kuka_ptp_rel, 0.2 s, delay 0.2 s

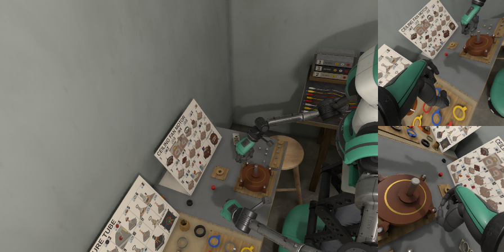R joints 22 20 -37 90 35 -59 -12, 475 -43 67, -2 0 -100, 71 71 -2, 3, tips 17 34 106, 18 58 108, 6 44 68, -10 41 61, -21 40 55. L joints 73 88 -95 110 107 -36 -25, 400 319 188, -11 -14 -98, -82 58 1, 31, tips 16 -15 107, 16 -78 108, 6 -44 75, -10 -40 66, -22 -39 59. Torso joints 358. Base. Camera 238 836 1235, 37 -62 -70, -91 -39 -13

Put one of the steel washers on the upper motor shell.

R: PTP_REL {A1 -0.55, A2 0.23, A3 -0.03, A4 0.60, A5 -0.26, A6 0.09, A7 0.24}
R: GRIP(0.0)
L: GRIP(31.4)
